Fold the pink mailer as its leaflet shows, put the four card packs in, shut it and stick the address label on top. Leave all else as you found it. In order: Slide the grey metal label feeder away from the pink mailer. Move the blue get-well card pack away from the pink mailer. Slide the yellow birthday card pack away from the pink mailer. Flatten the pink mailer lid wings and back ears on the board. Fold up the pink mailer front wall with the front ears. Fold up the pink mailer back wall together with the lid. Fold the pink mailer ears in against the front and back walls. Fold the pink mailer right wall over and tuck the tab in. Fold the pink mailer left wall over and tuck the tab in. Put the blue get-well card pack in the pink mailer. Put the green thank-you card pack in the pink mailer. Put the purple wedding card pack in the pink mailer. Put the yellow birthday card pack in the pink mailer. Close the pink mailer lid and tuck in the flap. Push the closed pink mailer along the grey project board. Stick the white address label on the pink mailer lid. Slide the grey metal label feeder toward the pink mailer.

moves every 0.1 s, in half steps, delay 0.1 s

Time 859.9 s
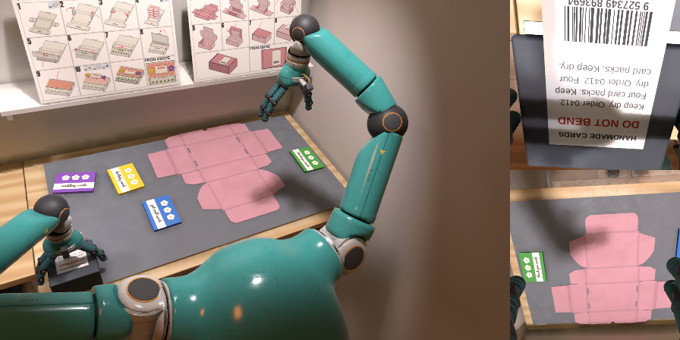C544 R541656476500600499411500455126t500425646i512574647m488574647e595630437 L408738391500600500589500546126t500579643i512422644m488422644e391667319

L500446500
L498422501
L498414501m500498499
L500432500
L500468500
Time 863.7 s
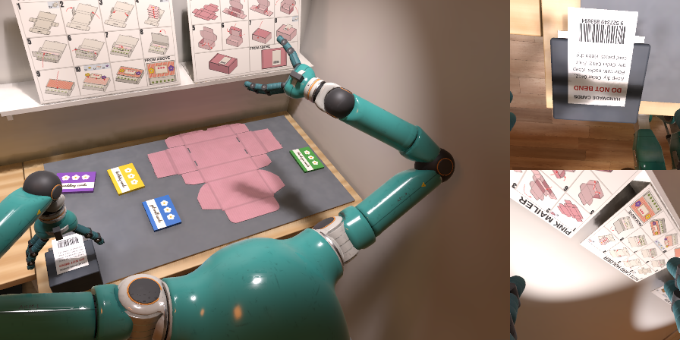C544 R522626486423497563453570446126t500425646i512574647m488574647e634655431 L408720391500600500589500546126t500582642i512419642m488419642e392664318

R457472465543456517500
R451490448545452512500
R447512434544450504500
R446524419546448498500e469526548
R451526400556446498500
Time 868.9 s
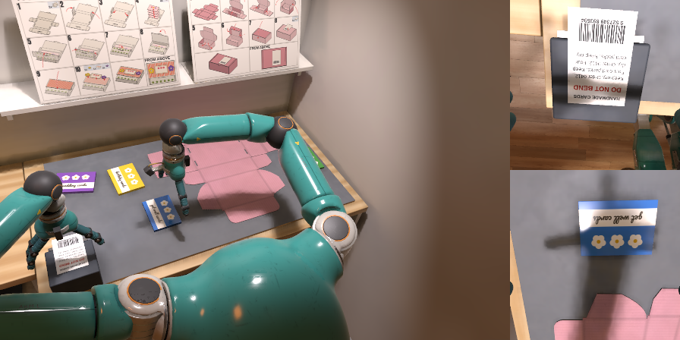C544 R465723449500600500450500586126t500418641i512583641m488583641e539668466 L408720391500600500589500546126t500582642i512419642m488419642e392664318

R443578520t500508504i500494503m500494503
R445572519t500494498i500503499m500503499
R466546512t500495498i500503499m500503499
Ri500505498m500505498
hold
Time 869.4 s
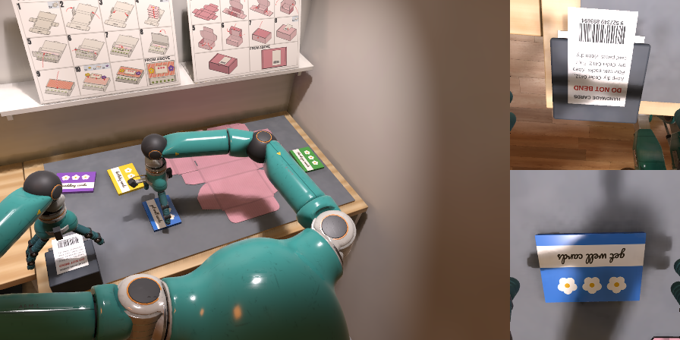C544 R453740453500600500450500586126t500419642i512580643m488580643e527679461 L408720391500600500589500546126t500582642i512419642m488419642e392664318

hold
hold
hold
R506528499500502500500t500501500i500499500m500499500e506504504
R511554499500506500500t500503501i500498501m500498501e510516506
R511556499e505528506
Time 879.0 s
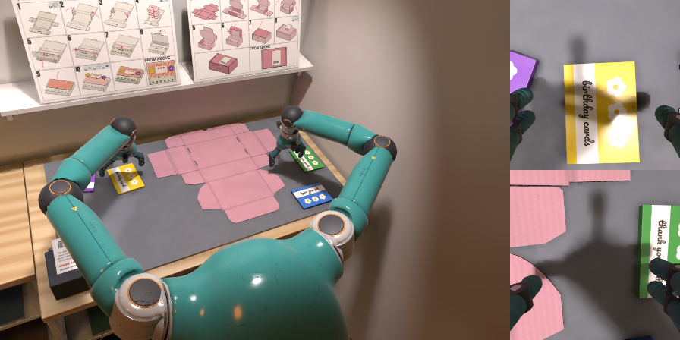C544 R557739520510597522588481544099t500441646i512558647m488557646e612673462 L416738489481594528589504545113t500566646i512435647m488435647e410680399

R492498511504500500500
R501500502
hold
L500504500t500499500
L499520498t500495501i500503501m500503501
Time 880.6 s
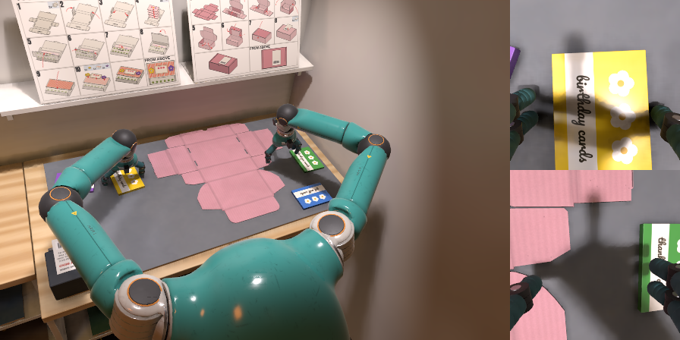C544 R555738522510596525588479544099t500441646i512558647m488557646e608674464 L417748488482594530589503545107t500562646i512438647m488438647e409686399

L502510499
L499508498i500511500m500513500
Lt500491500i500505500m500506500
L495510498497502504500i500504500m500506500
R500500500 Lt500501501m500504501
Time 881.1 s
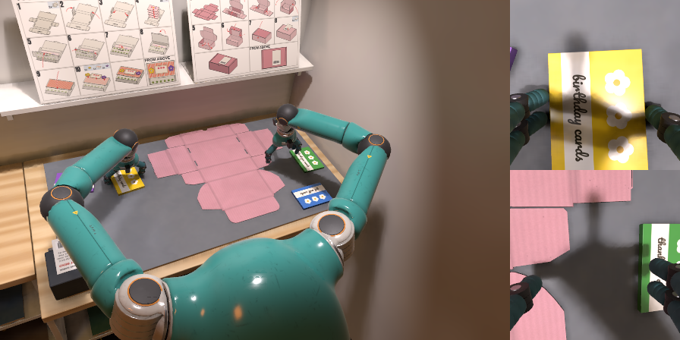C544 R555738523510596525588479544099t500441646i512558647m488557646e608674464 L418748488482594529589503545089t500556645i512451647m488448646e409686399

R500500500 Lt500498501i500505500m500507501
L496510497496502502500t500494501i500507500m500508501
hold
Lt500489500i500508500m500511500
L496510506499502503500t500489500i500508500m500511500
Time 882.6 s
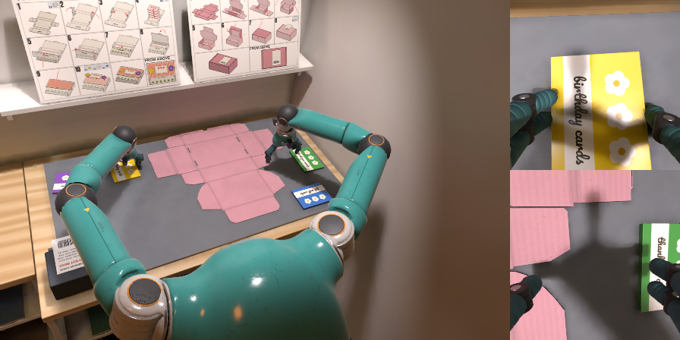C544 R555738522510596525588479544099t500441646i512558647m488557646e608674464 L412748501478589540592506539083t500555645i512458647m488452646e415688405

L496508506501498502500t500501500i500499500m500499500
Lt500502500i500497500m500498500
L497506499t500504500i500496500m500496500
L497506499500498500500t500505500i500495500m500495500
L498504501500496500500t500503500i500493500
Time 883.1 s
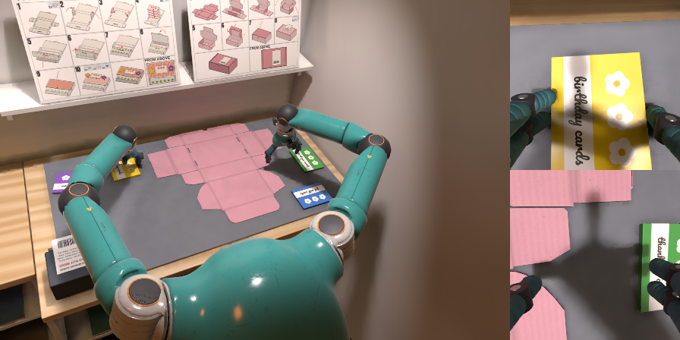C544 R555738522510596525588479544099t500441646i512558647m488557646e608674464 L412748503477589541592506539086t500557645i512456647m488451646e416689405

L500494500t500510500i500485500m500488500
L501480497t500499501i500493500m500494501
L518456491497498499500t500500501i500493499m500495500
L543442484493498499500t500496500m500501500
L570456474487496501500t500498500i500498500
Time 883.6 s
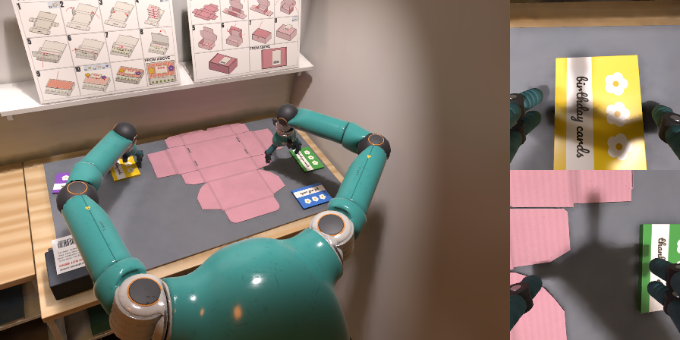C544 R555738523510596525588479544099t500441646i512558647m488557646e608674464 L413744502477589539591506541101t500561646i512444647m488441647e416686405

L586484466485496501500
L593498463482496500500
L593500463482496500500
L595498462482496500500
L595500462482496500500
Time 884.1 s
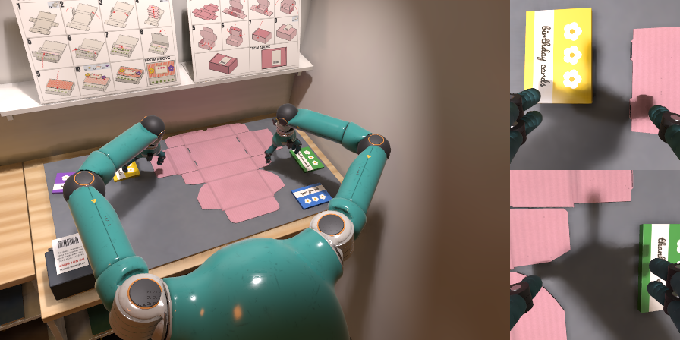C544 R555738523510596525588479544099t500441646i512558647m488557646e608674464 L435738493475593527590511543100t500560646i512442647m488442647e421680408

L594498465483496501500
L593498463483496501500
L593500463482496500500
L588500465484496499500
L556500478488498499500
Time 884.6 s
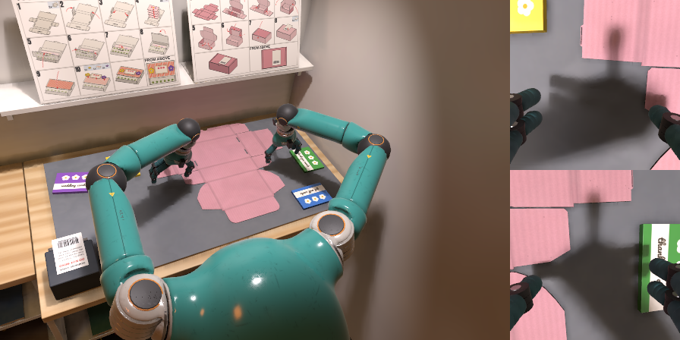C544 R555738523510596525588479544099t500441646i512558647m488557646e608674464 L460738482474596511588519544100t500560646i512442647m488442647e433678415

hold
L500500500
hold
R500504500 L500504500
R498524501e493500503 L501524502e503504501
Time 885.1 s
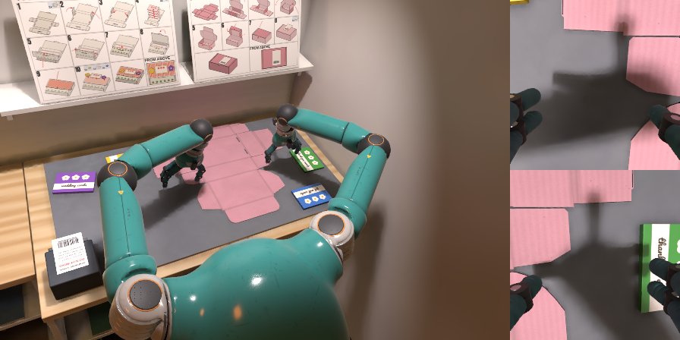C544 R555738523510596525588479544099t500441646i512558647m488557646e608674464 L467738479474596506588521544100t500560646i512442647m488442647e437678416

R494544501 L502544504
R494544501 L502544504
R497536499 L501536502
R500518500 L500518500
Rt500499500
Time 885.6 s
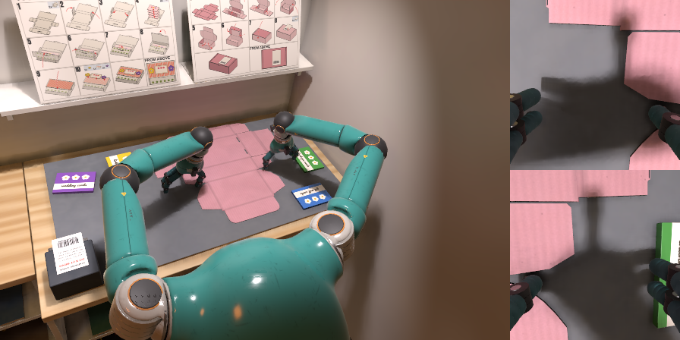C544 R554746523510596525588480544099t500442646i512558647m488557646e607675465 L468746480475597506588520544100t500559646i512442647m488442647e438682417

hold
Rt500498500 L500510500
R500510500
R493506499t500497500 L504508505
R487502500 L510506511t500501500
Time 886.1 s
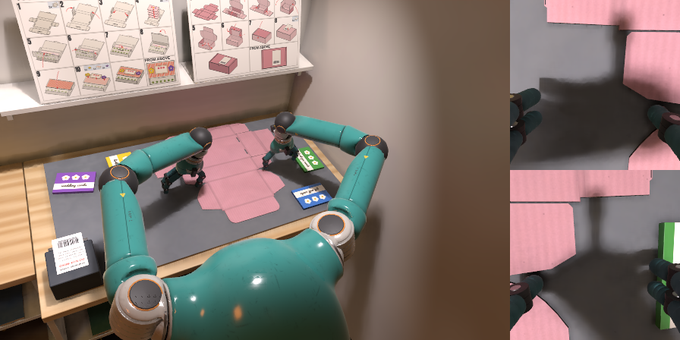C544 R554747523509597524588481544098t500442645i512558647m488557646e607676465 L468746480476597507588519544099t500559646i512442647m488442647e437682417

R482502500 L512506516
R480504496t500496500 L509506515t500504499
R482504475499510498500 L493506512499510503500
R482504447499522498500t500496499 L468506513499522503500t500505499
R474504406496538497500t500495499 L439506520496538502500t500504500
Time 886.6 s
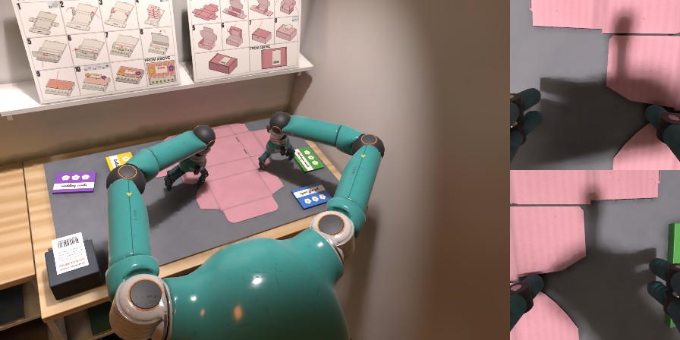C544 R550746520510597524589480541098t500442646i512558647m488557646e605676466 L470746483476597507589519541098t500558645i512442647m488442647e441682418

R458506374496554497500 L420506533496552502500t500503500
R434506354496566500500t500492499e458498518 L410506553496564502500
R419506350494570501500t500491499e433498527 L412508568496570502500
R440504396495550498500t500490499 L442508551496550502500
R472504456496522497500t500489498 L477508522499522503500
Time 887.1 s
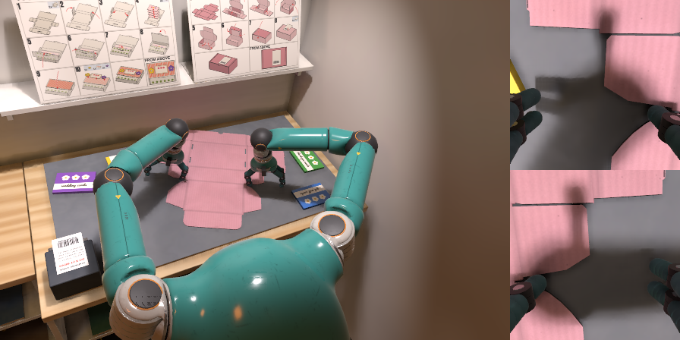C544 R538747488520597513598481493095t500445646i512558647m488557646e598675469 L450746494481597515598520494099t500559645i512442647m488442647e434684416

Rt500489498
Rt500489498
Rt500489498
R500504500497494499500t500489498 L500506491501496502500
R509504500497490499500t500488498 L502506477499492503500t500502501
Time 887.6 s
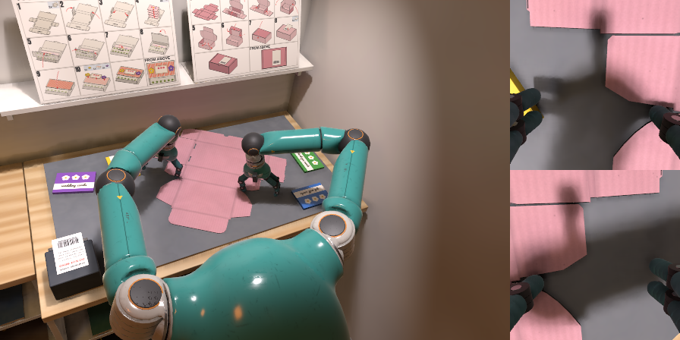C544 R535746483522597511596480483097t500443646i512558647m488557646e595675470 L447746497483597517597520484100t500560645i512442647m488442647e435685416

R517504494497486499500 L511506457497488504500
R523504487497484499500 L521508441496486502500t500503500
R531504481495482498500t500495499 L532508427495482503500
R539502479495480498500t500497500 L540508417492480502500t500507499
R542504480495480498500t500499500 L546508414492480502500t500508499
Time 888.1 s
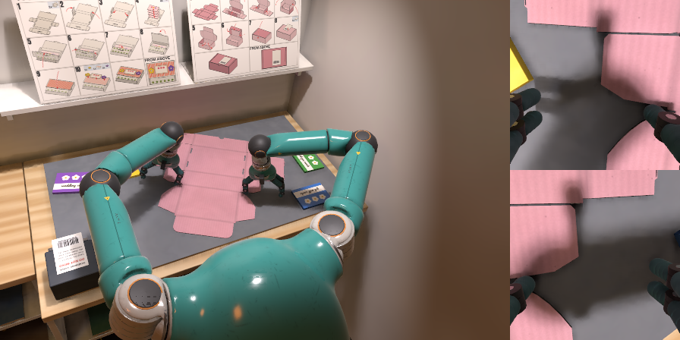C544 R540746481520597511598480495106t500435644i512558647m488557646e601674468 L450746485480597513598520497095t500555647i512442647m488442647e427682412

R540504481495480498500t500501500 L548508413494480501500t500509498
R535504481494478496500t500502500 L546506414494480501500t500510498
R531504481494478496500t500502500 L541506419492480502500t500511498
R525504482494480496500t500502501 L536506421491480500500t500510498
R517504481496482497500t500501501 L530506424493480499500t500510498
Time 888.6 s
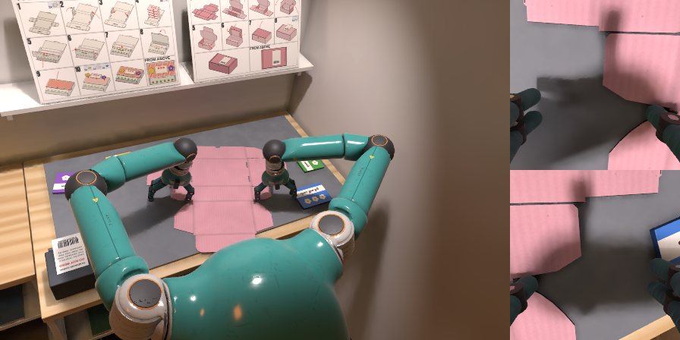C544 R550746476518598510597480514103t500438645i512558647m488557646e611673462 L461746463479598505597520515098t500557646i512442647m488442647e421680408

R509504481496484497500t500501501 L523506427494482501500
R501504479496484495500 L516504431494484501500
R492504477496484495500 L506504433494486501500
R484504475496486497500 L499504436496488500500t500504500
R474504473496488497500t500495499 L490504441496490500500t500502500e477492480
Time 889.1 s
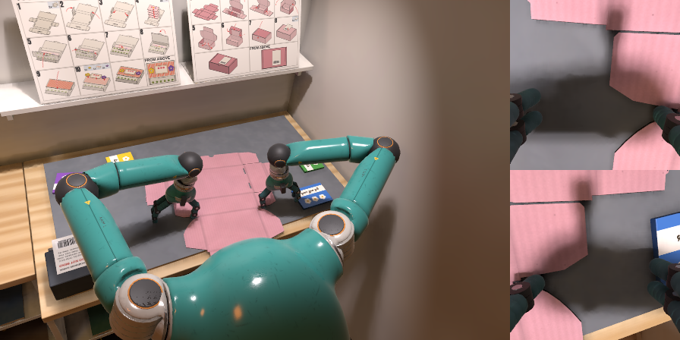C544 R552746471518598510594480528096t500444646i512558647m488557646e614672461 L466746445480598498593520530104t500564644i512442647m488442647e416680405

R467504471496488497500t500493499 L480504443496490500500t500501500
R460504472499490498500t500492498e458504524 L473504447496490500500t500499500
R458504471499492498500t500490498e454498524 L468504446496492502500
R455504470499492498500t500490498e446506526 L466504447496494502500t500498501
R453504471497492499500t500490498e445510524 L465504450496494500500t500498501
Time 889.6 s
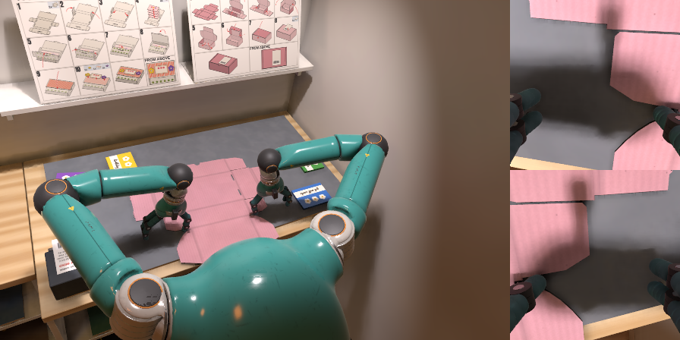C544 R543747464518598510591480537096t500445646i512558647m488557646e605673465 L460746430481598495590520539103t500563645i512442647m488442647e407678396

R456504472497492499500t500490498e450506521 L467504454496492500500t500497501
R463502473499494498500t500490499 L473504457496494502500
R473502480499494498500t500490499 L482504466497496504500
R480502485t500498500i500498500m500497500 L488502475496496502500t500499500i500502500m500502500
R492490493t500504500i500496500m500496500 L491490482t500497500i500504500m500505500
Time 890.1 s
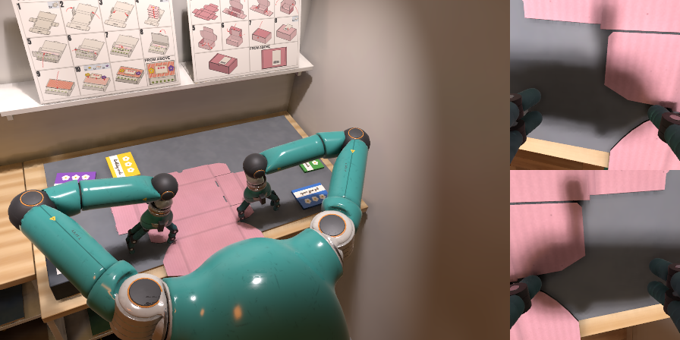C544 R534746457518598510588480543100t500441645i512558647m488557646e594674470 L453746419482598492588520543099t500558646i512442647m488442647e400677387

R502474499t500508500i500493500m500493500 L490474489t500495500i500507500m500507500
R506468517498498505500t500513500i500489500m500487500 L481468502502500495500t500490500i500512500m500512500
R506474537493500514500i500489500m500487500 L466474518507500486500t500491500i500512500m500512500
R504482556488500521500t500507500i500489500m500487500 L455484530510500480500t500492500i500512500m500512500
R502490565487500524500t500505500i500488500m500488500 L447490538513500476500t500495500i500512500m500512500
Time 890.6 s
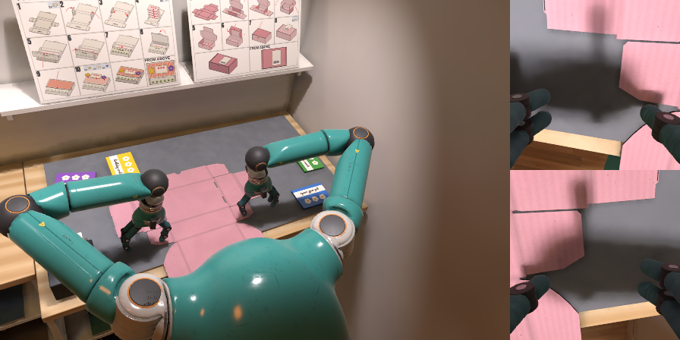C544 R534741460513599507588485544079t500451645i512548647m488546646e598672468 L449741418487599493588515545079t500550646i512453647m488453647e395674379

R502494570488500526500t500505500i500488500m500495500 L444494540512500474500t500495500i500511500m500511500
R502494570488500526500t500507500i500495500m500495500 L444496540514500473500t500494500i500505500m500505500
R502494570488500526500t500508500i500495500m500496500 L444496542514500473500t500492500i500504500m500504500
R502496570489500527500t500501500i500499500m500498500 L444496540514500473500t500494500i500501500m500501500e486506456
R502496570487500528500t500504500i500494499m500495500 L444496540514500473500t500498499i500505499m500504499e490504465
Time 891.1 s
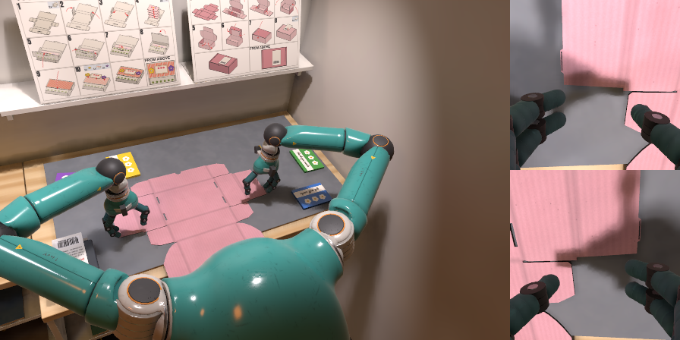C544 R533739478490599494589512544059t500459645i512535647m488535646e611673463 L435739429511599505589488545059t500541646i512465647m488465647e389676363

R501496568486500527500t500505500i500499500m500499500 L444496540514500473500t500499500i500501500m500501500
R502506565488500526500t500505500i500499500 L447506538512500474500t500498500i500501500m500501500
R501518559491498522500t500502500i500499500m500499500e493516508 L453516536513500476500t500494500i500503500m500503500
R500516538493500514500t500502500i500501500m500501500 L469516523508498485500t500496500i500499500m500500501
R498506514 L489508510505498496500i500502500m500502500
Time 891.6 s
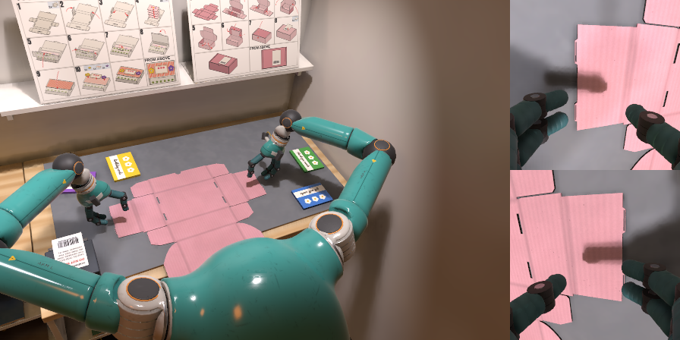C544 R533739496466592483583538542051t500465645i512532647m488533646e613677462 L421739440535592516582462542052t500537646i512468647m488467646e387680357

R501502502501500502500i500501500 L500502500i500498500m500498500
Li500499500m500499500
hold
R500502500
R497512499501500497500 L504510503498500501500
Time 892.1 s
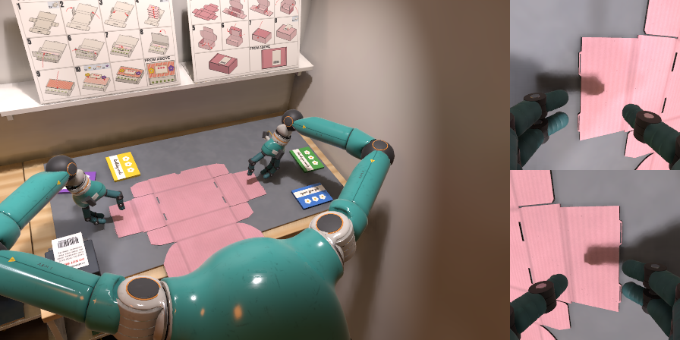C544 R533740498463591482581541541050t500466645i512533647m488533646e612678463 L419740441536591519581459542050t500534646i512468646m488467647e387681356

R496522500 L506522504497500504500
R493530503500500496500 L507530506497500504500
R494530505502500495500 L507530506497500504500
R495520503 L504522503499500503500
hold
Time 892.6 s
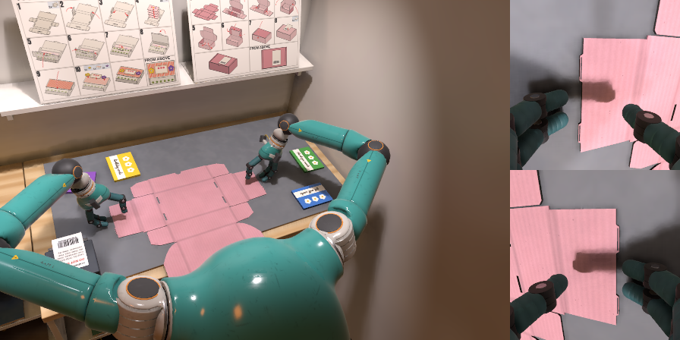C544 R531746498466592483583538542050t500466645i512533647m488533646e610680464 L421746442534592517582462542050t500534646i512467646m488467647e387683359

hold
L502508499
L502510499i500498501
Rm500501501 Lm500498501
Li500497501m500497501
Lm500496501
Li500496501
R497504499i500501501 L503508501m500495501
R491504495 L509508505i500495501
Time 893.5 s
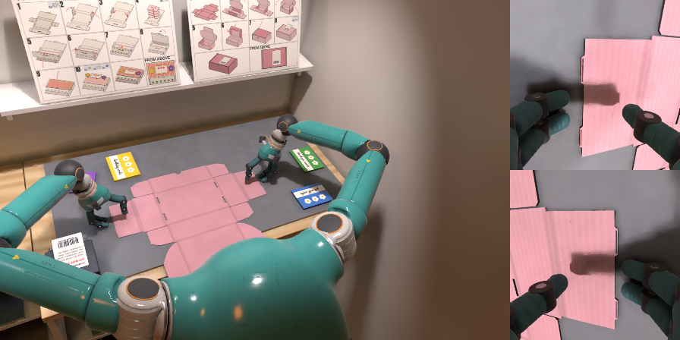C544 R531746498467593483583537542049t500466645i512532646m488532646e610680464 L421746442533593517583463542048t500534646i512469646m488469646e387683359

R485504492m500502501 L517506508m500495501
R480504490i500501500 L520508510
R481504491499500503500 L519508509
R490502494493500514500 L512506503507500486500i500498501
R499500498486498527500i500501500 L504504498513502472500
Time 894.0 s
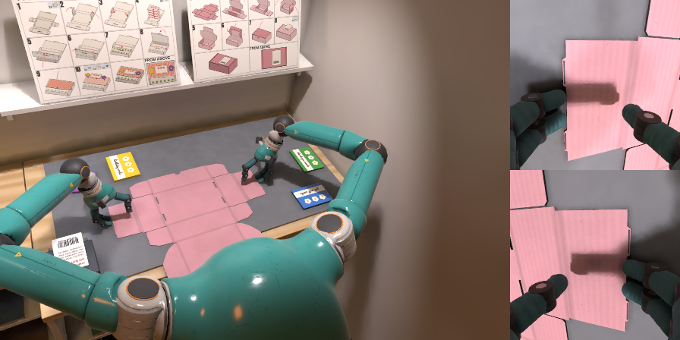C544 R528746496466592483582538542050t500466645i512533647m488533647e608680465 L424746444533593517583462542052t500534646i512465646m488465646e388683362

R505500502483500530500 L496504495515500466500i500499501m500499501
R505500502483500530500 L496504495515500466500i500500501m500500501
R507500501482500533500 L498506496515500466500
R505500502484500532500 L499504498514500469500i500500501m500500501
R499490498492500515500i500499500 L505492502i500500501m500500501
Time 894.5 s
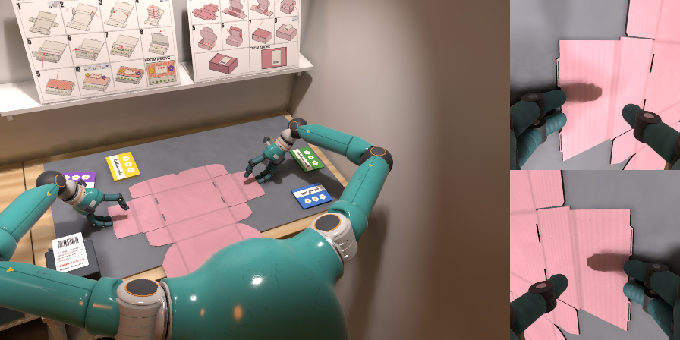C544 R529744497443577471568564534051t500466645i512534647m488534647e614684462 L422744443556577529569437536051t500534646i512466647m488466647e386687353

R489478494500500500500m500499500e498484501 L513482505501502497500i500501501
R483468492506500493500i500498500m500498500 L517472508496502506500m500502501e502476514
R480466490505500491500i500495500m500495500 L519466509495500509500i500505500m500505500e503474516
R477468489505500491500m500493500 L526466512495500509500i500507499m500507499
R473474486503498492500i500492499m500492499 L527476511497502508500i500509499m500509499
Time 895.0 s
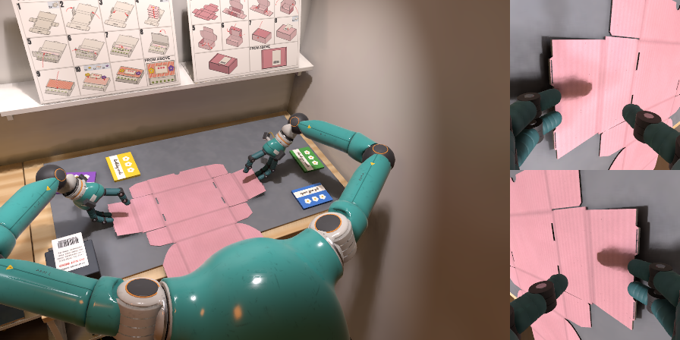C544 R528738497445579473571561535056t500466645i512538647m488539647e614681462 L424738444554579528570439537057t500534646i512460648m488460648e386685353

R479484488501498497500i500491499m500490499 L522486509499502503500i500511498m500511498
Ri500490499m500489499 Li500513498m500513498
Ri500489499m500488499 Li500514498m500513498
Ri500488499m500487499 Li500514498m500513498
Rm500486498 L514502507i500514498m500513498
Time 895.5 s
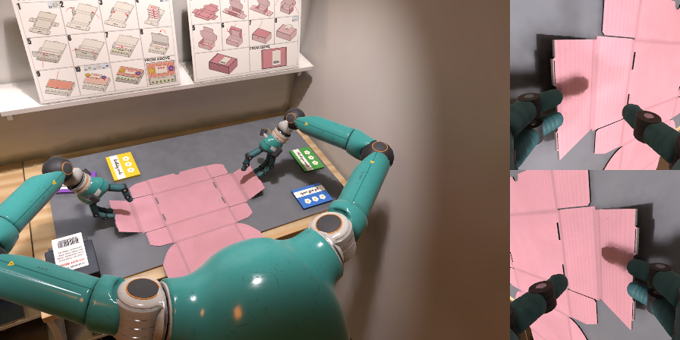C544 R526735496449582475573557537054t500466645i512537647m488538647e612679463 L425736445551582526573443538054t500534646i512463647m488463647e386683355

Ri500488498 Li500514499m500513499
Rm500487498 Li500513499m500513499
Ri500490499 Li500512499
Rm500490500 Li500511499
Ri500494500
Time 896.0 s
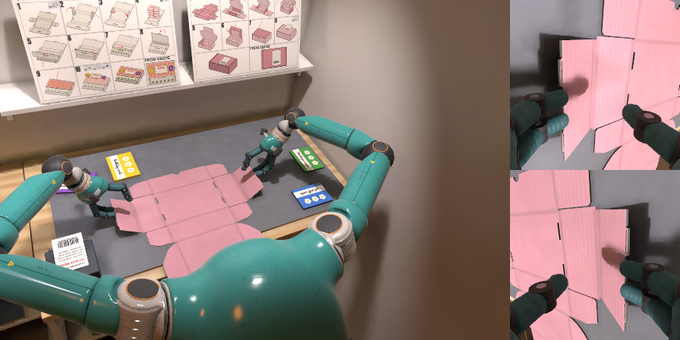C544 R526734496449582475573557537047t500466645i512530645m488531645e612679463 L425735445550582526573443538049t500534646i512468646m488468646e386683355

Rm500493501 Li500509500
Ri500497501m500495501
Ri500499501m500496501 Li500507501m500507501
Ri500499501m500496501 Lm500506501
Ri500499501m500496501 Li500506501m500505501
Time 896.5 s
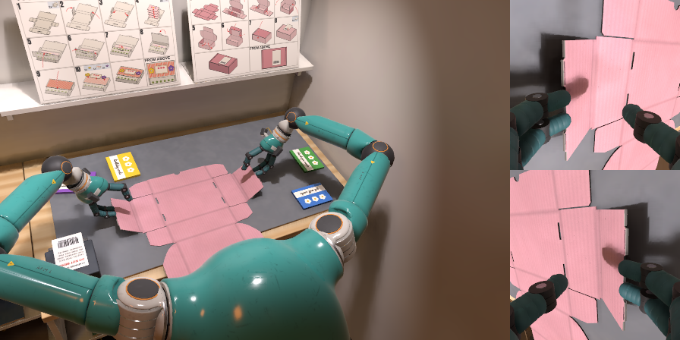C544 R526734496449582475573557537047t500466645i512530646m488530646e612679463 L425735445550582526573443538048t500534646i512469646m488470646e386683355

Ri500499500m500496500 Li500506500
Rt500501500i500496500m500494500 Lm500506500
R502504499492498515500t500505500i500493500 L501502497507502486500m500506499
R525496510483498530500i500494500m500494500 L478492482513500472500t500499500i500509499m500508499
R536502516482500533500t500505500i500494500m500494500 L463498473516498468500t500495500m500508499
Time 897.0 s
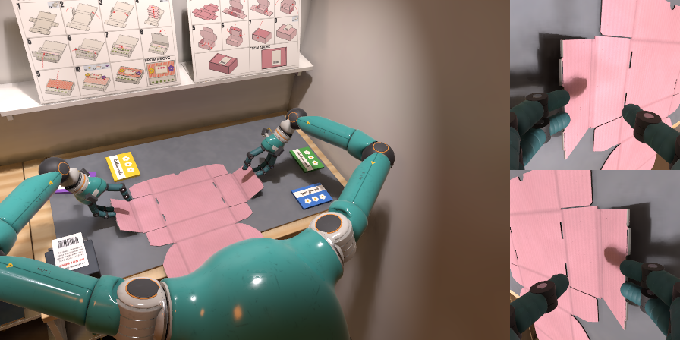C544 R527734496444578471569563536045t500468645i512530647m488530647e613679462 L424735444555579528570439536047t500534646i512470647m488471647e386683354

R534516515487500528500t500502500i500499500m500499500 L459512475516498473500i500503500m500503500
R526532512490500520500t500504499i500496499m500496499 L469530481514500478500t500495500
R522540509492500515500t500503500i500499500m500498500 L476540487509500482500t500498500
R519540509493500514500t500505499i500496499m500496499 L481542487508500483500t500496499i500503499m500502499
R519538509493500514500t500499500i500500501m500500501 L481540487507500486500t500497500i500500499m500499500
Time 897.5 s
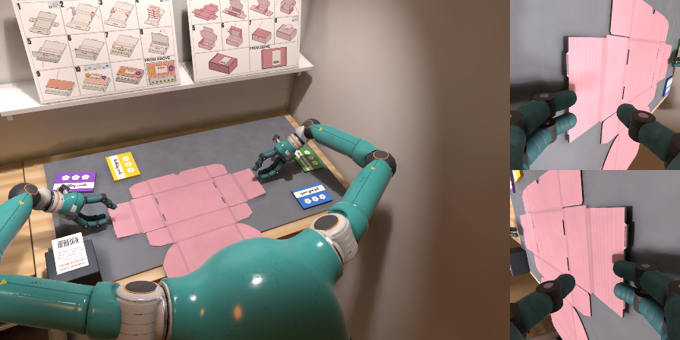C544 R535740500429561464554579528034t500473645i512525647m488525646e617686461 L416740439570562537555421529037t500529646i512475647m488475646e385689344

R516528506495500509500t500500501i500501500m500501500 L484530490505500491500t500496499i500502499m500502499
R507514501m500501500 L494514496502500495500t500499500i500498500m500499500
Li500498501m500498501
Rm500503500 Li500496502
Rm500503501 Lt500501501i500495502m500495502
R496502497501500497500t500492500i500512501m500513501 L505504502499502503500t500508500i500486501m500486501
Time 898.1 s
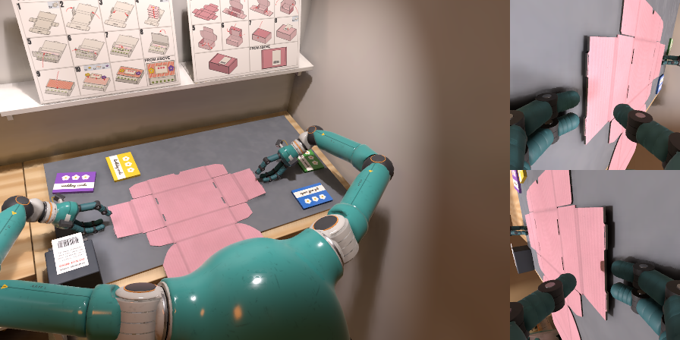C544 R537744501426556463550583526032t500474646i512523646m488522646e616690461 L414744437573556539549417526031t500526645i512478646m488478646e385693343

R489498494501500493500i500514500m500515500 L511500506496500506500t500508500i500484500m500484500
R482496491504500489500i500515500m500516500 L516498510494500510500i500484500m500484500
R481496491506500489500t500497499i500512499m500513500 L516500510494500510500i500487500m500487500
R480498490505500491500m500510500 L517500512495500509500i500490500m500490500
R478498491503500492500i500505500m500506500 L519502513495500509500
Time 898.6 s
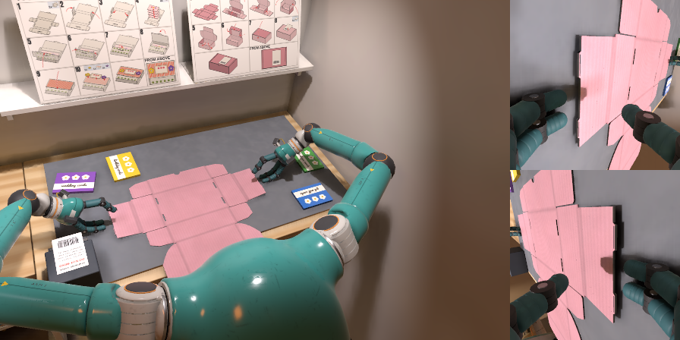C544 R534743499430562465555579529052t500466646i512536646m488536646e616688461 L416743438570562536555421528052t500534645i512465647m488465646e385691345

R478500491503500492500i500502500m500503500 L523504511496500506500i500496500m500496500
R480502490502500495500i500500501m500501501 L523506511496500506500i500498500m500498500
R482494491503500496500i500498501m500499501 L519498509i500499500m500500501
R486482493i500497501m500498501 L517484508498500501500i500500501m500500501e501486511
R487470495501500497500i500495500m500496500e496482502 L512472507498500501500i500503500m500503500
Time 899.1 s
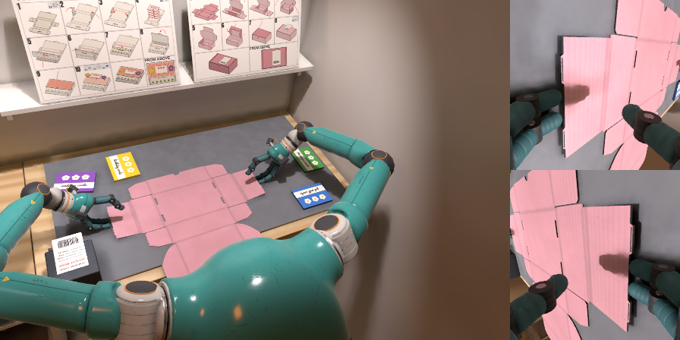C544 R529742497434567466560574531056t500466645i512539646m488540647e615686461 L421743441566567534560426531056t500534645i512461646m488461646e385690347

R486468493i500494500m500494500e495482503 L515468508499500503500i500506500m500506500
R482470491i500493500m500492500e495482503 L518470509i500507500m500507500
R479472488500500500500i500492500m500492500e496488502 L521472512i500508500m500508500
R476476487502500499500i500493500m500493500 L526476512498502501500i500508500m500509500
R477478489i500496500m500497500 L526478512
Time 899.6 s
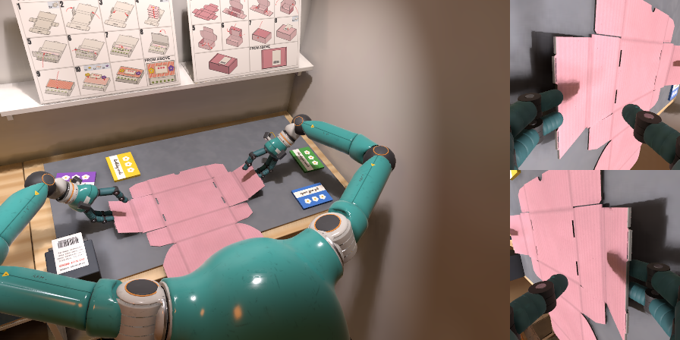C544 R526735495435569467561573531051t500466645i512534647m488534647e615682462 L424735443564569534561427532053t500534645i512464647m488464647e385686349

R483482492i500500499m500500499 L518482509i500501500m500501500
Ri500502500m500501500 Li500499500m500499500
Ri500502500 Lm500498500
Rm500501500
Ri500499500m500499500
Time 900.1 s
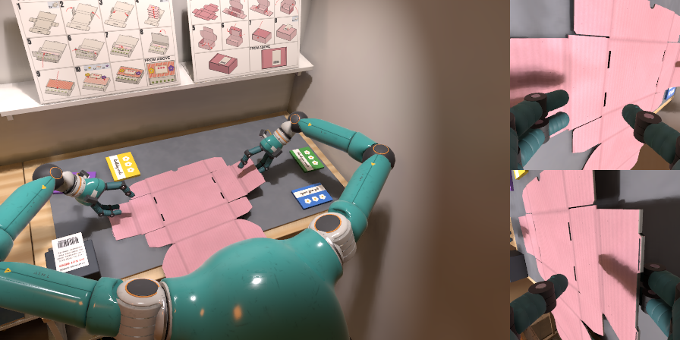C544 R522731493436569467561572532050t500466645i512533647m488533647e614681462 L428732445564569533562428532049t500534645i512468647m488468647e385685351

R503500501498500501500t500509500i500491500m500490500 L494500496
R505502502496500506500t500511500i500488500m500488500 L482498491
R505506502495498509500t500505500i500496500m500496500 L476498487
R508506503495498509500t500505499i500495499m500495499 L475498485
R507506501495500509500t500509497i500493498m500493498 L474496488
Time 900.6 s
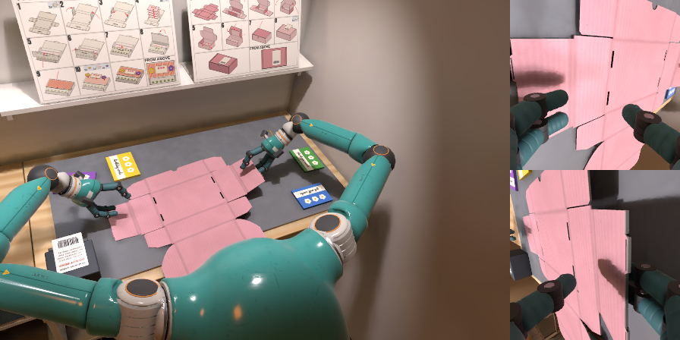C544 R523732493433566466559575530033t500475645i512524647m488525647e614682462 L425731443564569533561428532049t500534645i512467647m488467647e385684349

R507506501495500509500t500519493i500484495m500484495 L473496486i500501500m500501500
R507508501495500509500t500513496i500489497m500488497 L475500485503500501500t500495500i500505500m500505500
R505508502495500509500t500512496i500489497m500488497 L475504485506500499500
R505508502497500508500t500508498i500492498m500491498 L479506483507500497500t500499500i500501500m500501500
R504508503496500506500t500507498i500492498 L481508483509500496500t500494499i500505499m500505499
